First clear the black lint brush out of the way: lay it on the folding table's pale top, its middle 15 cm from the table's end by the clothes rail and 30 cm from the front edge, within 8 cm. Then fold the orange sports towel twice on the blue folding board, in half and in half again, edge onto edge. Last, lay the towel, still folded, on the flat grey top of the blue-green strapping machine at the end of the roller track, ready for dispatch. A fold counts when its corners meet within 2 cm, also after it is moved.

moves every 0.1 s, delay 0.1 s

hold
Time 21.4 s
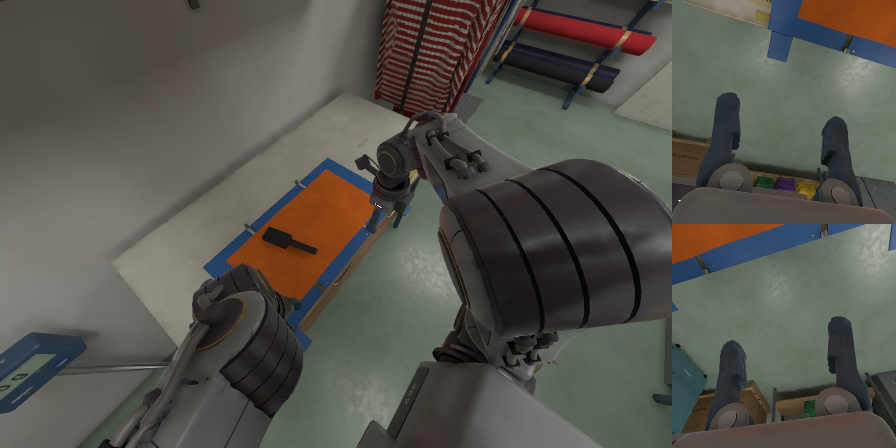C559 R526612321500600500562500579072e529531264 L475607262500600500561500579072e467538204 E448559

Re505498500
Re513494501
Re519491502
Re519492502
hold
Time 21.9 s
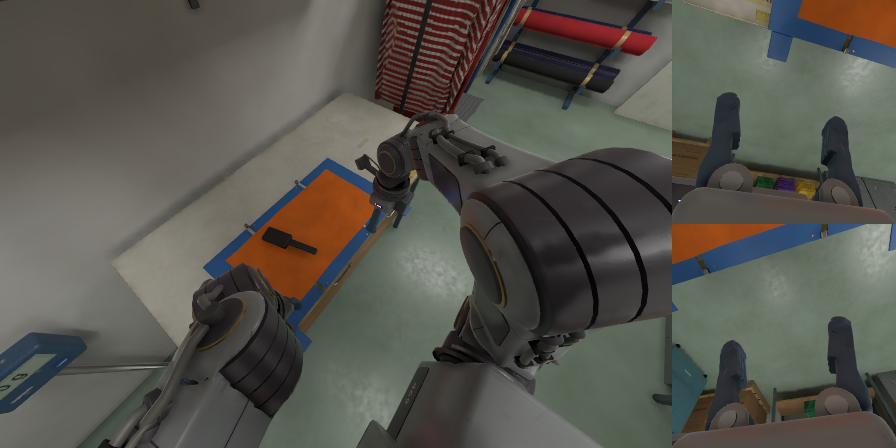C559 R526612321500600500562500579072e534529265 L475607262500600500561500579072e467538204 E448559

hold
hold
hold
hold
B505495500
B515485500
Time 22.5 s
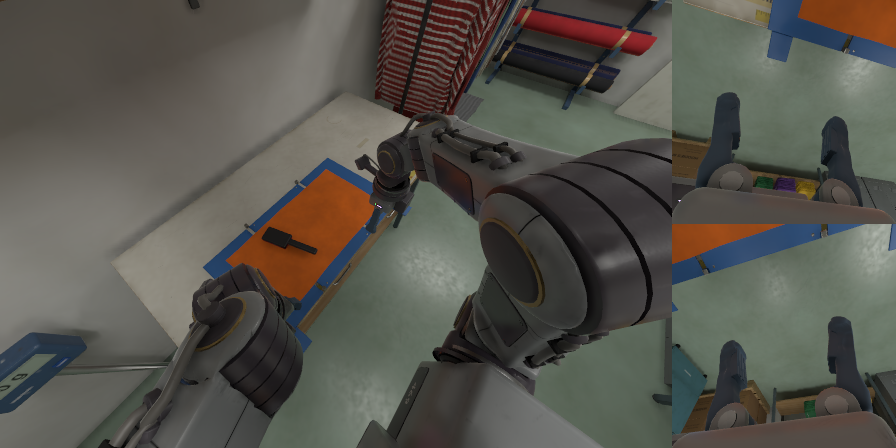C559 R526612322500600500562500579072e535529266 L475607263500600500561500579072e467538205 E448559

B526473500
B534465499
B539461499
B538462499
B534466500
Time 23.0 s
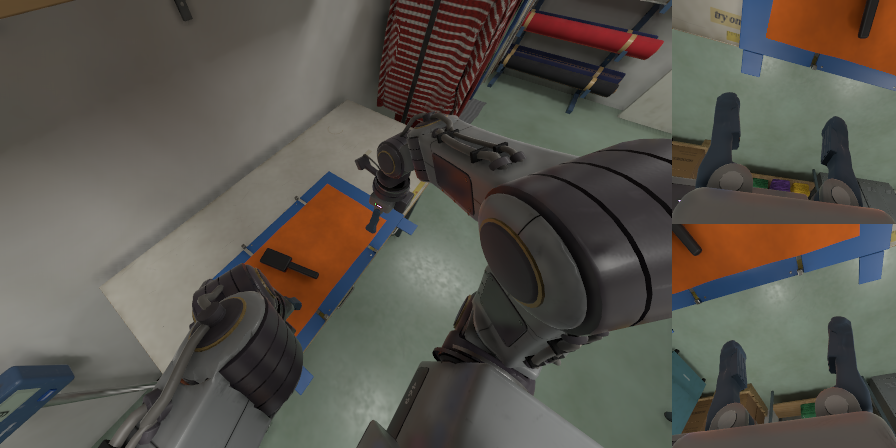C559 R523611327500600500562500578072e531529270 L471607269500600500562500579072e463538210 E448559

B526474500
B516485500
hold
hold
hold
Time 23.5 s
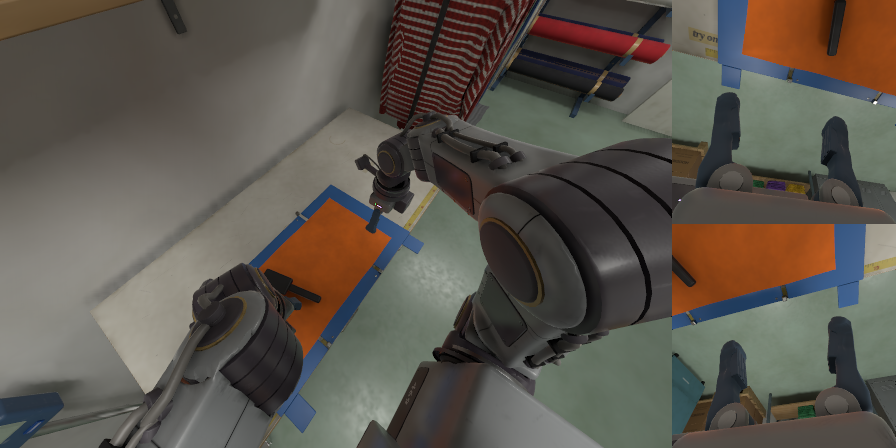C559 R526610318500600500562500578072e534527262 L474605259500600500562500578072e466536202 E448559

hold
hold
hold
R492505497500499500500 L488505490500495500500
R483510494500498500500 L476511479500489501497
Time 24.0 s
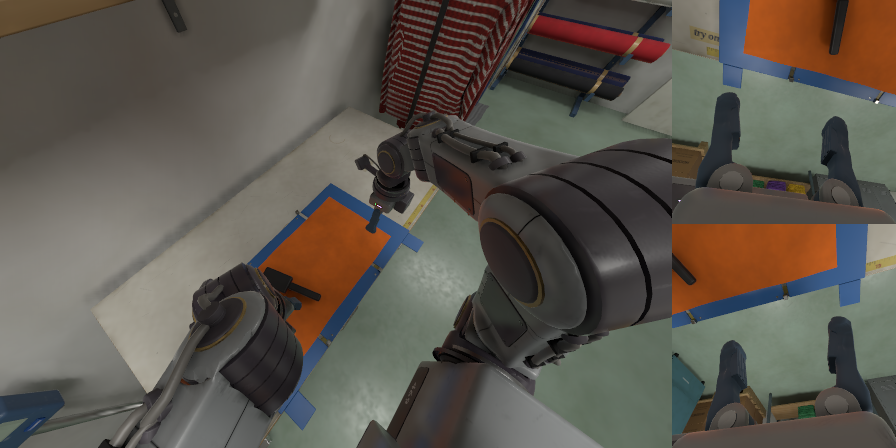C559 R526612322500600500561500579072e535528266 L474607262500600500559500581072e467537204 E448559

R473516491500497500500 L462517467500482501500
R468519489500496500500 L454520460500478501494
R464521488500496500500 L448523455499476501500
R462522487500495500500 L445524452499475502497
R461522486500495501500 L444525450499474502500
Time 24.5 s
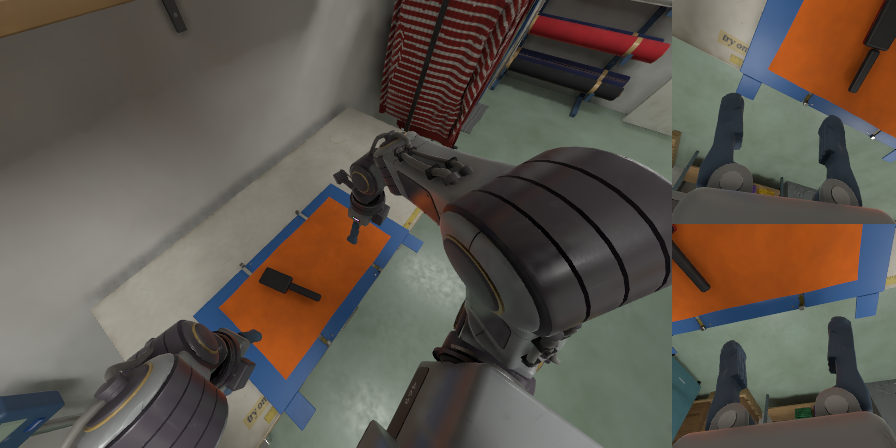C559 R513620317501600500557500582072e529532267 L456615246498600500533501594064e452540191 E448559

R461523486500495501500e484510506 L444525450499473502500
R460523486500495501500e489508510 L443525449499473502500
R460523487500495500500e491508514 L443525450499473502495
R460523487500495500500e490509515 L443525449499473502500
R460523487500495501500e488511515 L443525449499473502497
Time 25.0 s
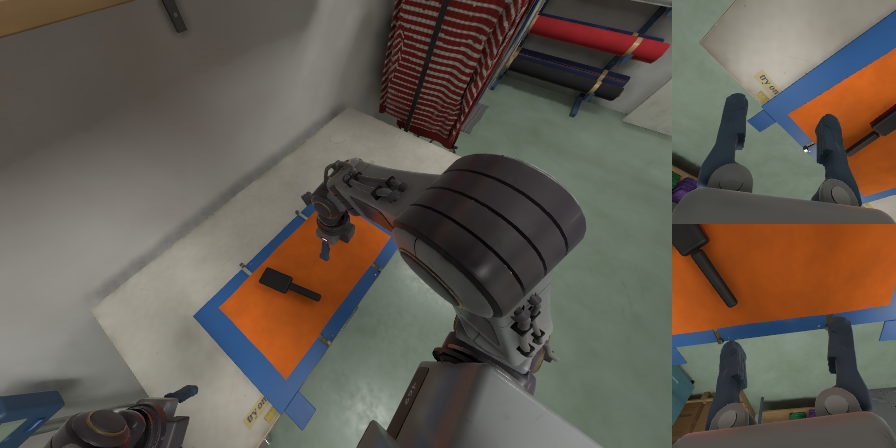C559 R494631311501600500550500587072e523536271 L429627222497600498490502599058e441547174 E448559

R460523486500496501500e485514513 L442525449499473503500
R460523487500496501500e483516511 L442525450499473503500
R460523487500495501500e482518511 L442525449499473503500
R461523487500495501500e482520512 L442525449500473503496
R461523487500495500500e481522510 L442525449500473503500
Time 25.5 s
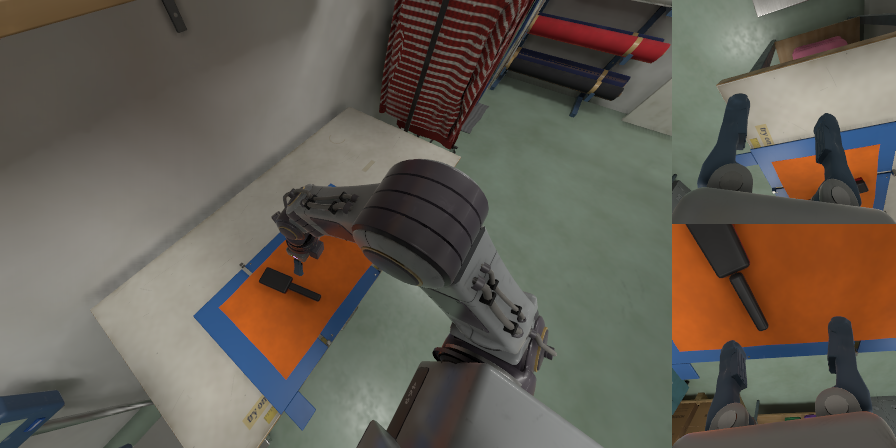C559 R479640306500600500544500590072e516543277 L407637203496600496455502589054e435556161 E448559

R461522487500495500500e480524507 L442524450499473503500
R463521488501496500500e481524507 L445522453499475503500
R466519489501496501500e483523506 L449520457499477503497
R472517491500497501500e485521503 L457517463499481502500
R477514492500497501500e487519501 L465514470499484502500
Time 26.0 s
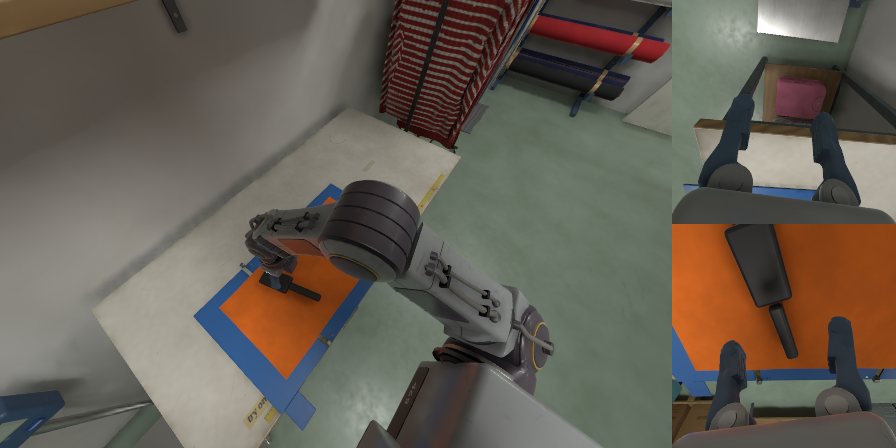C559 R463649300500600500538500592072e508553279 L384648182496600493425501566050e431565160 E448559

R485509495 L477508481500490502500
R493504498
hold
hold
hold
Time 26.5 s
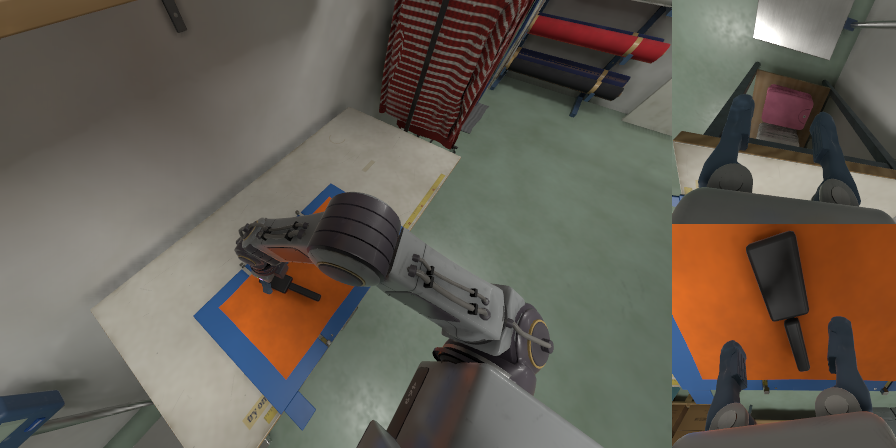C559 R460651299500600500537500593072e506556279 L380649179495600493421500561050e430568161 E448559

hold
hold
R500514500
R500529500
R501540501e490527511
R501541501e491528511
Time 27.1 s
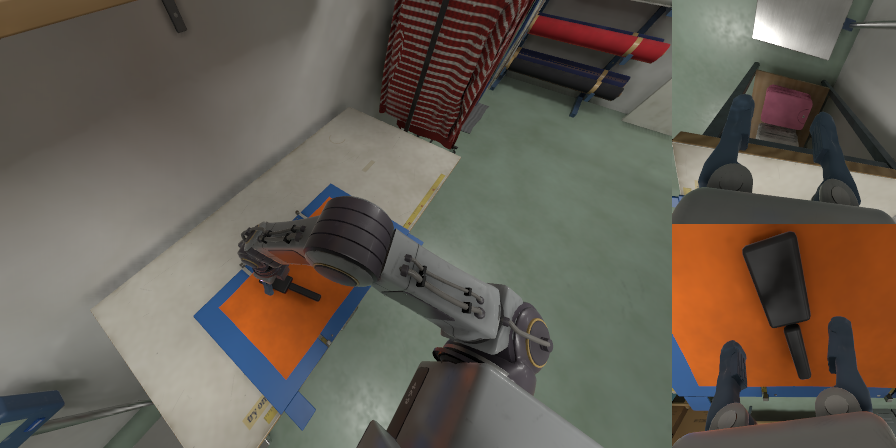C559 R460660299500600500537500593072e504561281 L380649179495600493421500561050e430568161 E448559

R501535501e492525509
R501528500
R500517500
hold
hold
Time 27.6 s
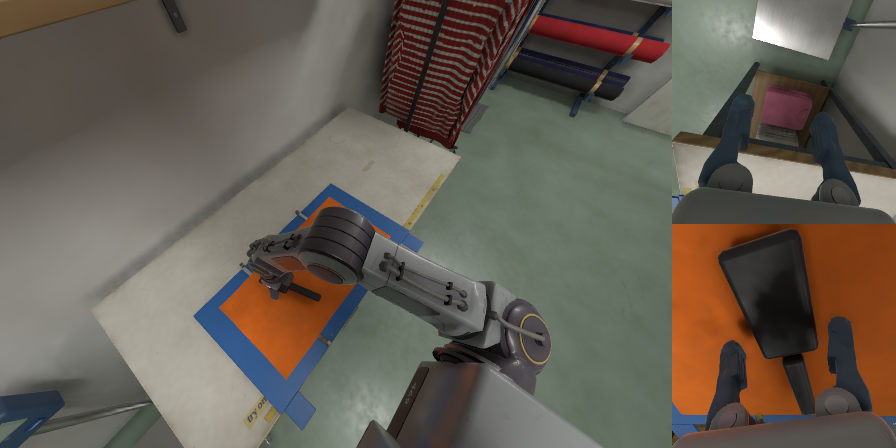C559 R460669300500600500537500593072e501569283 L380649179495600493421500561050e430568161 E448559

R500500500500500500460
R500500500500500500460
R500500500500500500460
R500500500500500500460
R500500500500500500460
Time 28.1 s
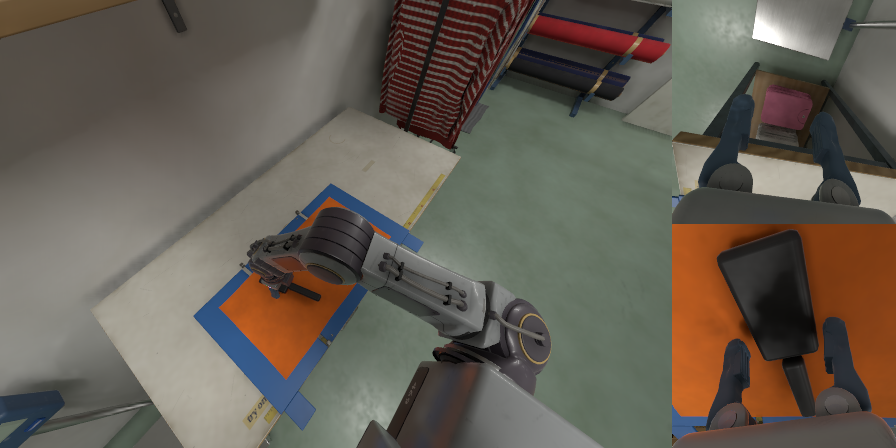C559 R460669300500600500537500593052e501569283 L380649179495600493421500561050e430568161 E448559

R500500500500500500460
R501502500500500499490
R502504499500500499490
R502507498500500499490
R502507498500500500490
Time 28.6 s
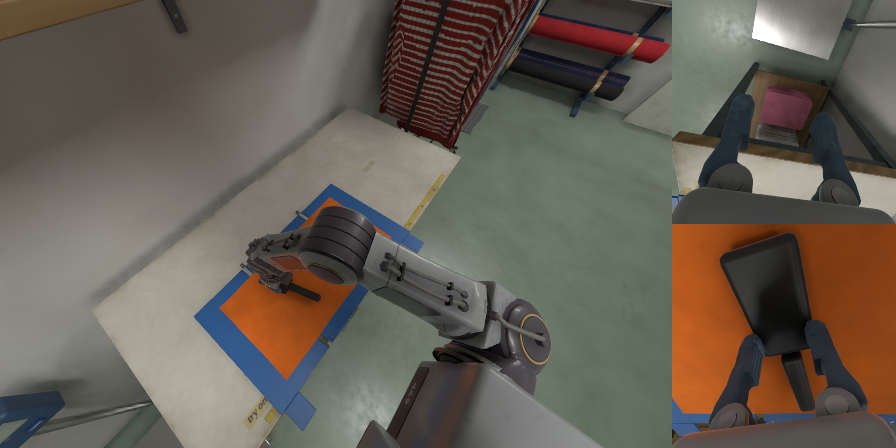C559 R460668300500600500537500593035e501568283 L380649179495600493421500561050e430568161 E448559

R502507498500500500490
R503507499500500499490
R503507499500500499490
R503507499500500499490
R503507499500500500490
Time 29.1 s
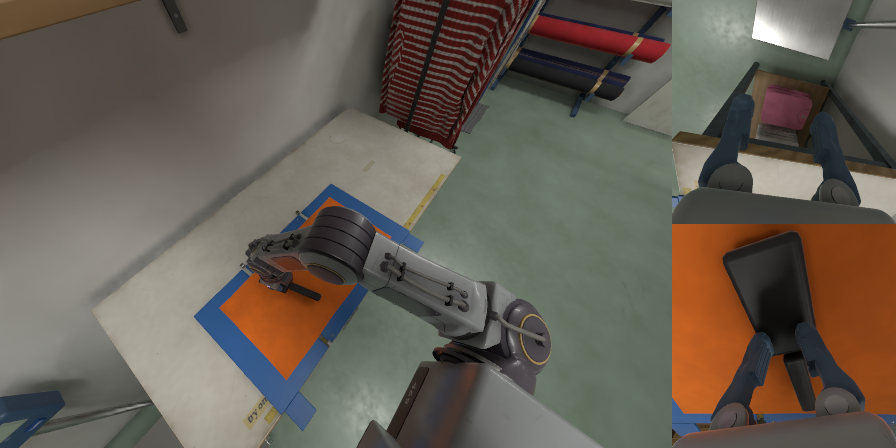C559 R460668300500600500537500593017e501568283 L380649179495600493421500561050e430568161 E448559

R502507499500500500491
R502506499500500499494
hold
hold
hold
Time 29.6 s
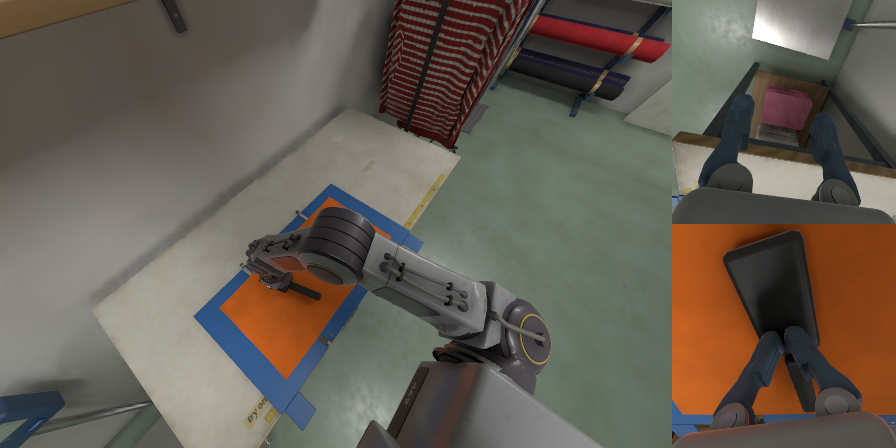C559 R460668300500600500537500593002e501568283 L380649179495600493421500561050e430568161 E448559

hold
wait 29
R502503499
R502496499
R502487499
R501476500
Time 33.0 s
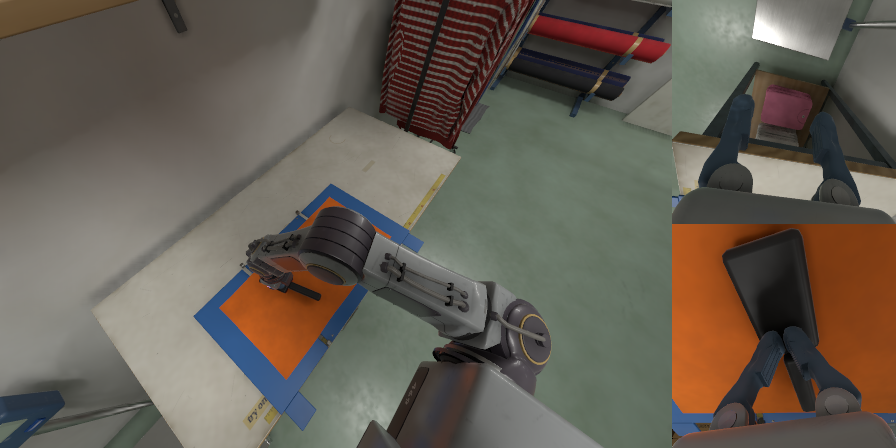C559 R460667299501600500537499593004e502567283 L380649179495600493421500561050e430568161 E448559

R499466500500500500495
R499464500
R500474500
hold
hold
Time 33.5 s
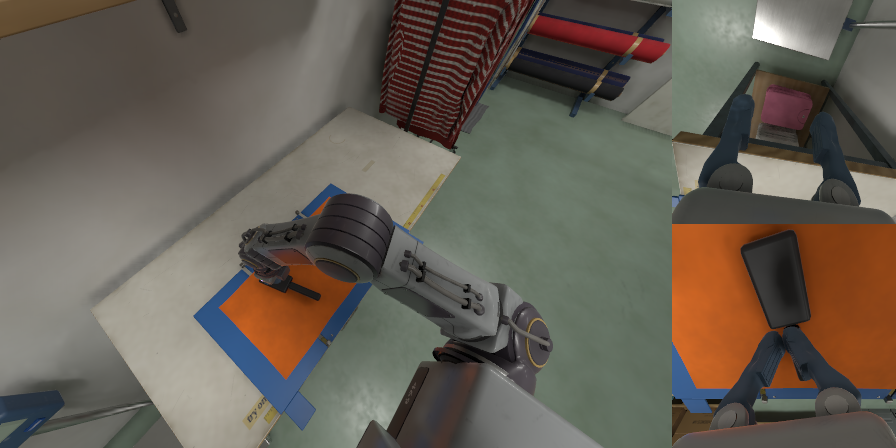C559 R460655300500600500537499593000e505559281 L380649179495600493421500561050e430568161 E448559

hold
R499497501500501500540
R498495502500501501540
R497495502500501501540
R498498501500500500540
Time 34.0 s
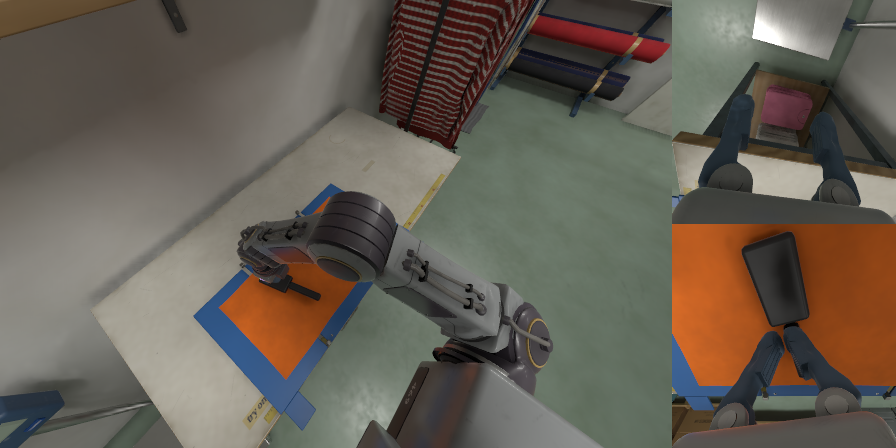C559 R460653300500600500538500592008e505558281 L380649179495600493421500561050e430568161 E448559

R499500501500500500540
R500500500500500500540
R500500500500500500540
R500500500500500500538
hold
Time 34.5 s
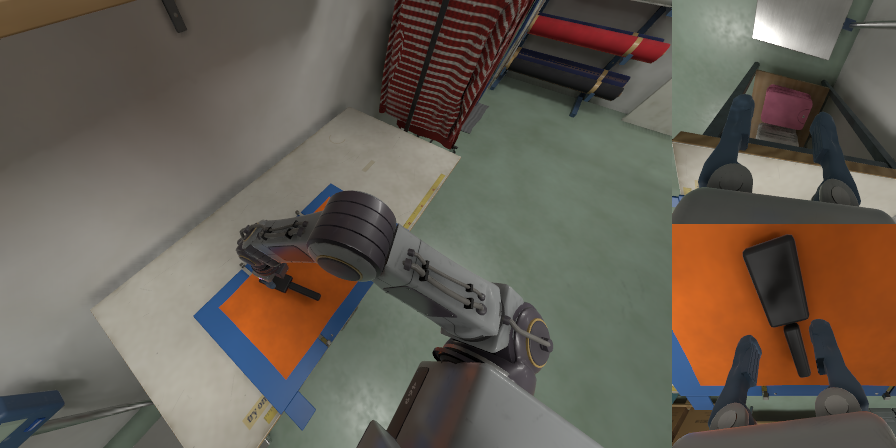C559 R459653300500600500538500592057e505558281 L380649179495600493421500561050e430568161 E448559

hold
hold
hold
hold
R500514500
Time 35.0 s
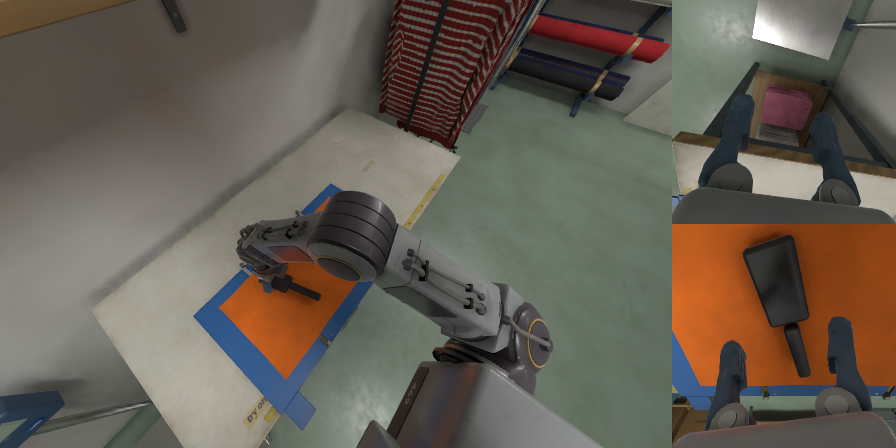C559 R459654300500600500538500592072e505558281 L380649179495600493421500561050e430568161 E448559

R500528500
R500537500
R500538500
R500533500
R501527499
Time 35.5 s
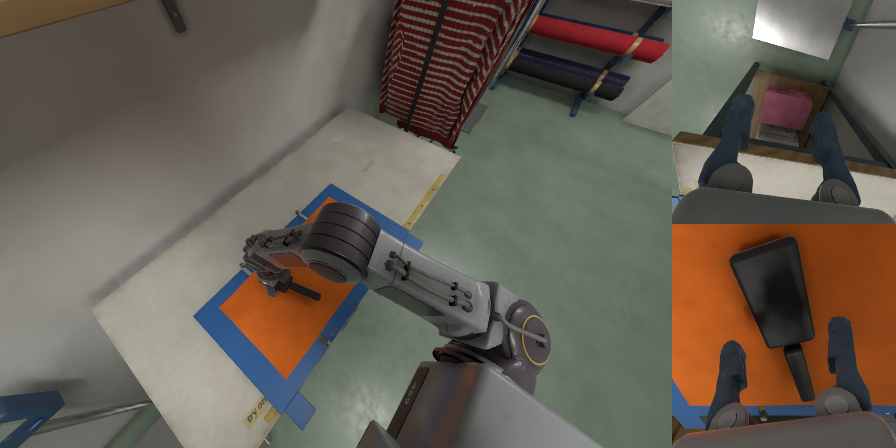C559 R459668300500600500538500592072e501568283 L380649179495600493421500561050e430568161 E448559

R500516499
R500508500
hold
R500500500499500500460
R500500500499500500460
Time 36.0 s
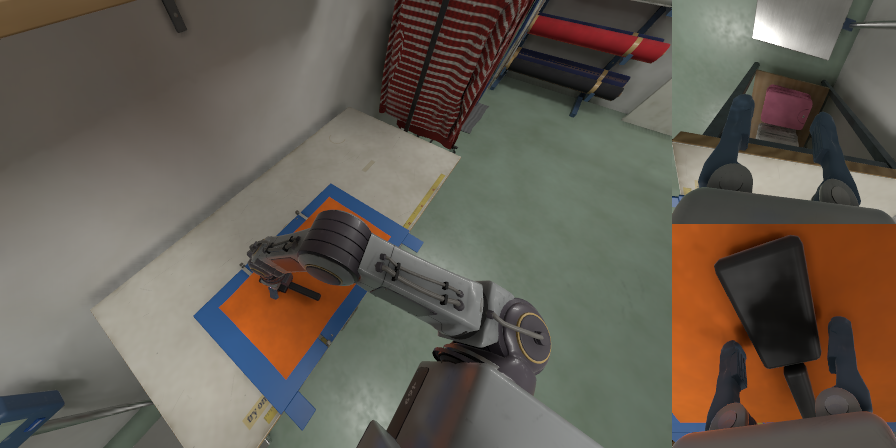C559 R459671300500600500538500592072e501571284 L380649179495600493421500561050e430568161 E448559

R500500500500500500460
R500500500500500500500
R500500500500500500460
R500500500500500500460
R500500500500500500490
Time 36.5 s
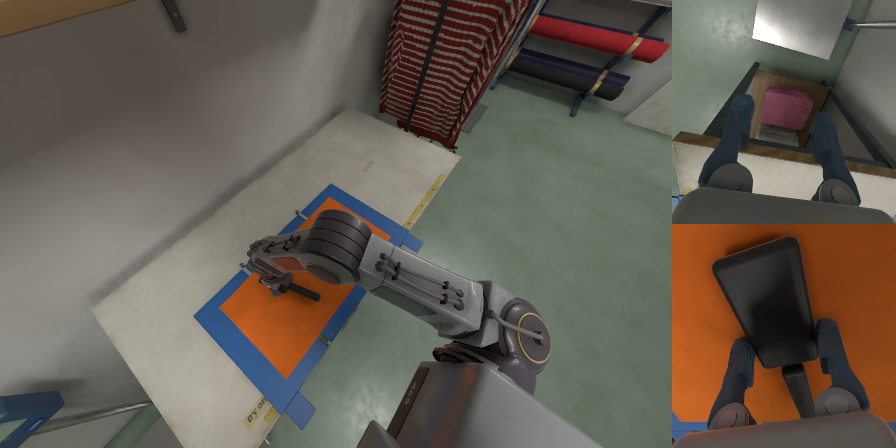C559 R459671300500600500538500593053e501571284 L380649179495600493421500561050e430568161 E448559

R500500500500500500490
R500498500500500500490
R500491500
R500482500
R500473500
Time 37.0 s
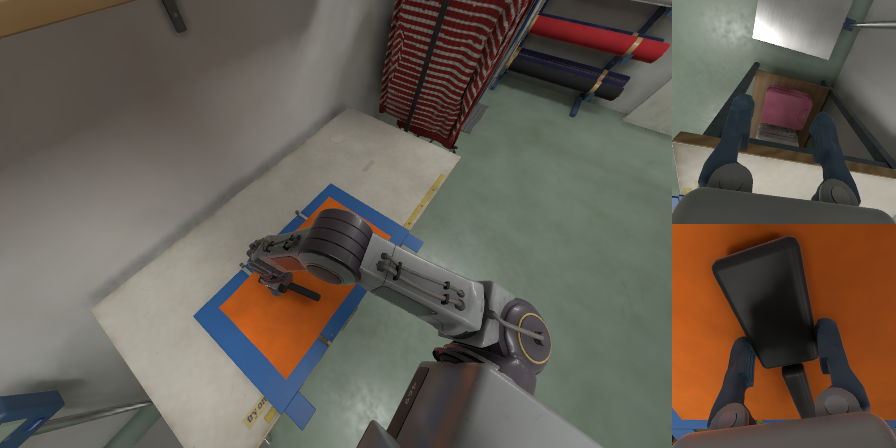C559 R459667300500600500538500593053e501569284 L380649179495600493421500561050e430568161 E448559

R500466500
R500463500
R500464500
R500475500
hold
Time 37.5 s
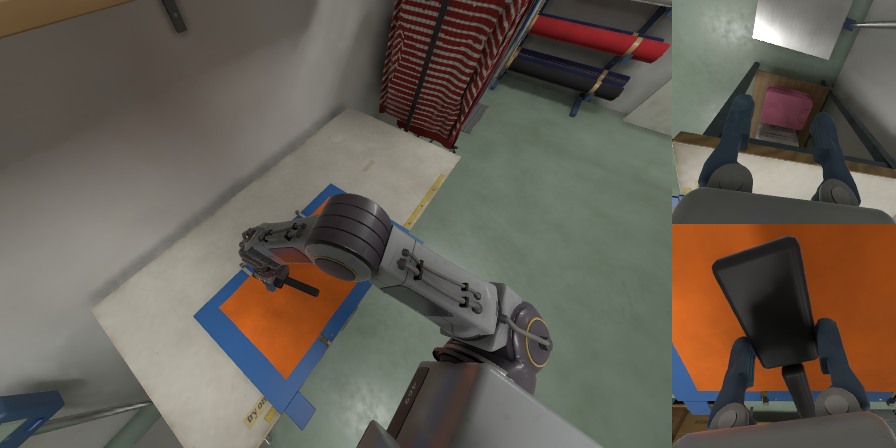C559 R459654300500600500538500592053e505559282 L380649179495600493421500561050e430568161 E448559

hold
hold
hold
B500498500
B500491500
B500482500
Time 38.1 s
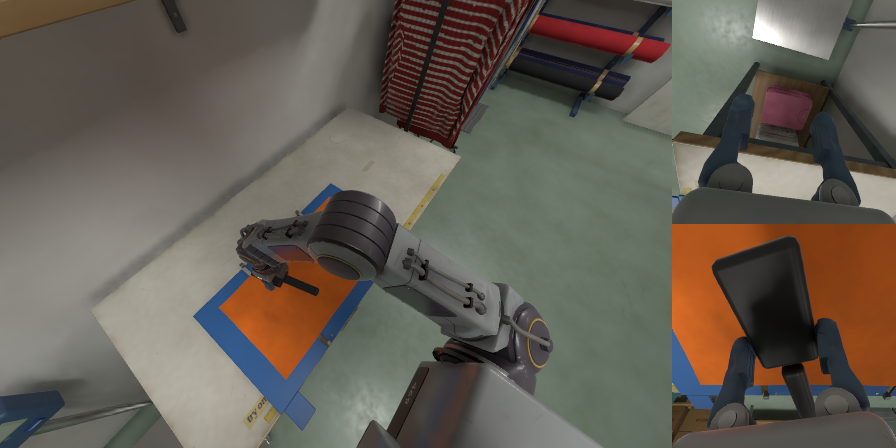C559 R460654301500600500538500593053e506558283 L381649180495600493421500561050e430568162 E448559

B500472500
B501463500
B501454501
B501447501
B501442501
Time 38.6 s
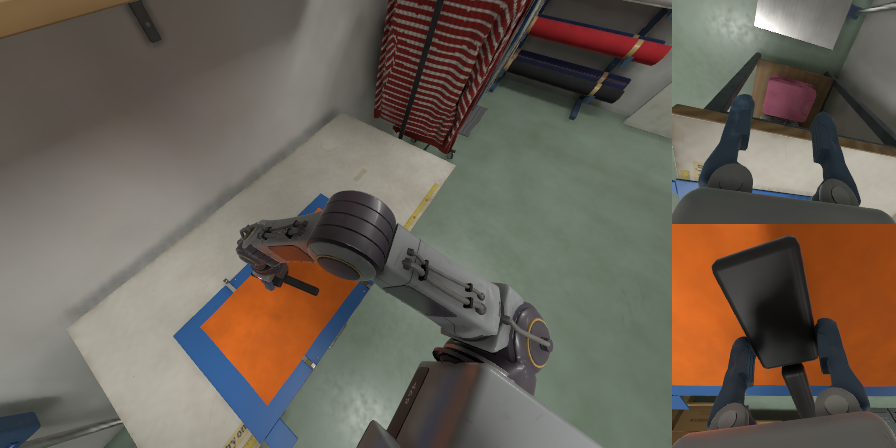C559 R464651301500600500539500592053e510556282 L383647181495600493422500562050e433566162 E448559

B501438500
B501434500
B501432501
B501432501
B501433501
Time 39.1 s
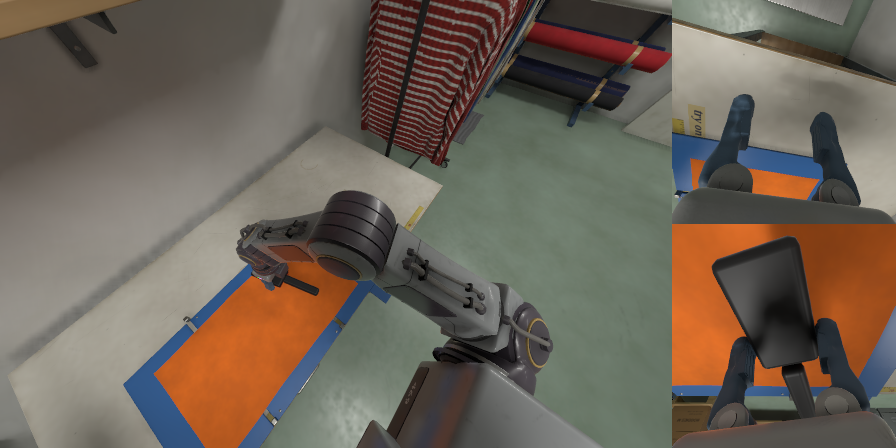C559 R466651308500600500538500592053e510556287 L386647187495600493421500561050e434566166 E448559

B501435500
B500439500
B500444500
B501450501
B501457501
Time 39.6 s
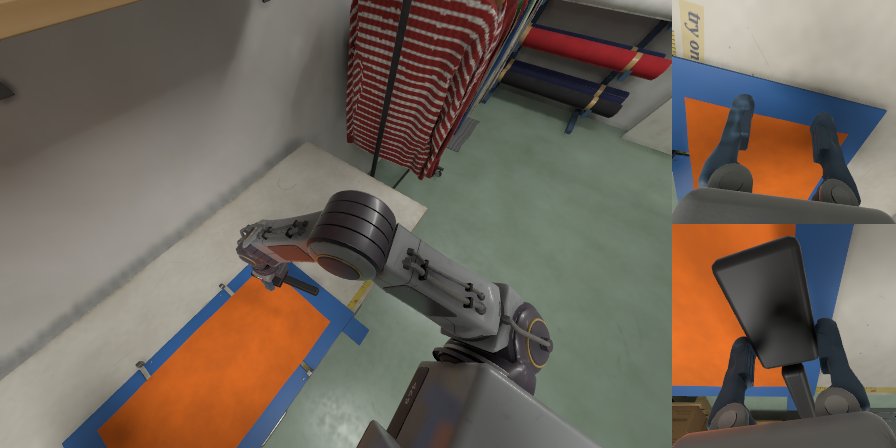C559 R462654301500600500538500593053e508559283 L383649180495600493421500561050e433568162 E448559

B501466500
B500475500
R499500499 B500484500
B500493500
hold
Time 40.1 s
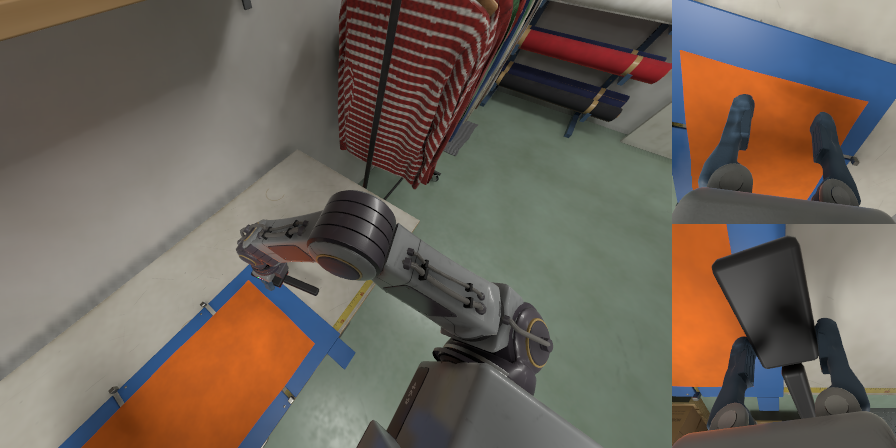C560 R459654298500600500537500593053e505559280 L380650176495600493420500561050e430569158 E448559

hold
hold
hold
hold
hold
R506501510500493500500
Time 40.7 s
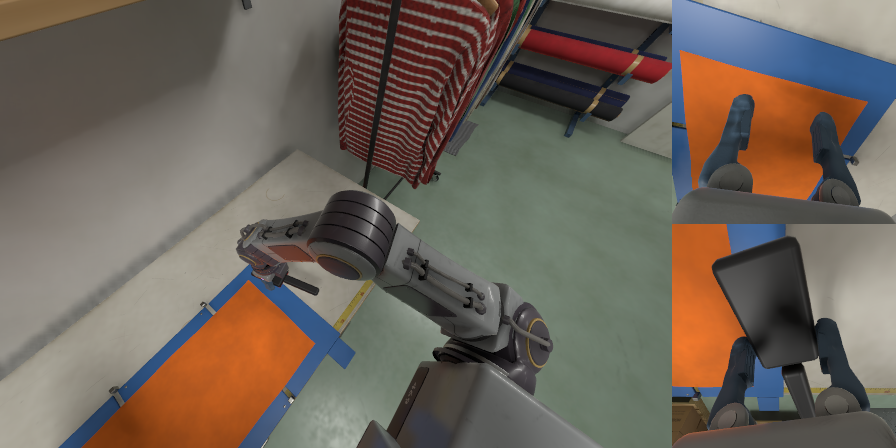C559 R460651302500600500540500592053e505556283 L378647182495600493422500563050e427566163 E448559

R512502522500485500500
R518504533500477500500
R521505540500472500500
R523505543500470500500
R524505545500469500500
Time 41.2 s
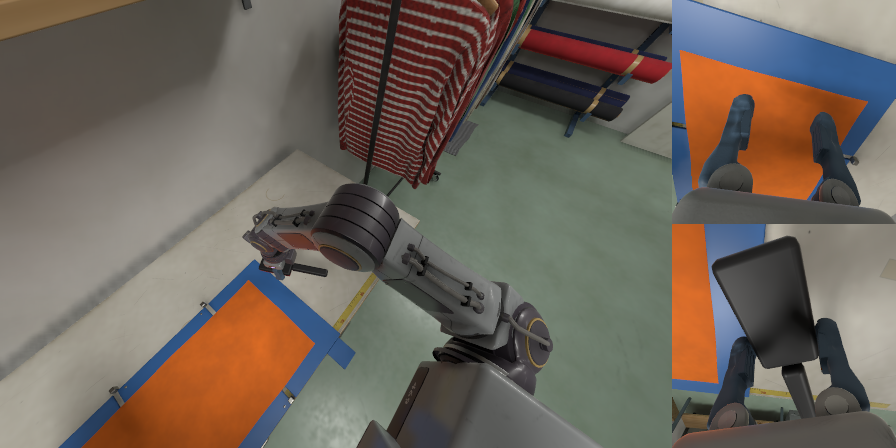C559 R466653313500600499513501599053e507557288 L378647182495600493422500563050e427566163 E448559

R525505545501468500500
R525505545501468500500
R525505545501468500500
R524505546500468500500
R524505546500468500500
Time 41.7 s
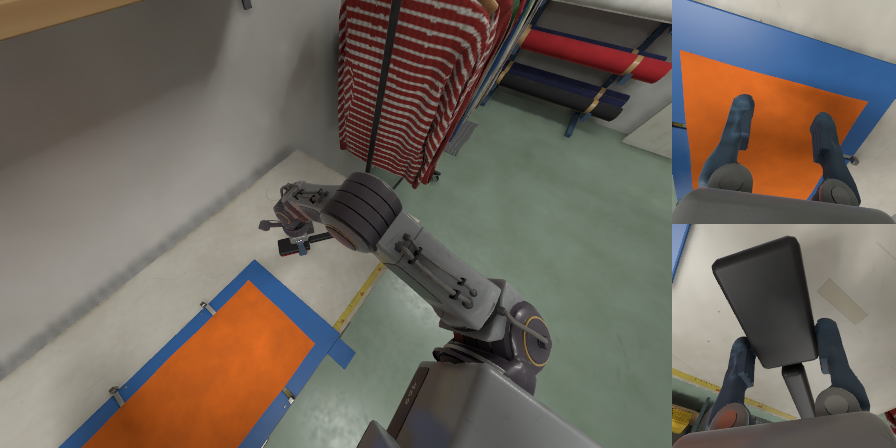C559 R477655334500600500462500592053e510562296 L378647182495600493422500563050e427566163 E448559

R525506546500468500500
R525506545501468500500
R525506545501468500500
R524505545501468501500
R524505545500468501500
